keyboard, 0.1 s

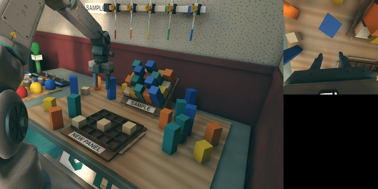R -177 299 803, 1 100 0, 94 -1 -34, 54. Base. Camera 408, 3 38 92, 100 -7 0

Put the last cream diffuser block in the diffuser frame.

> a16 f2 w17 q1
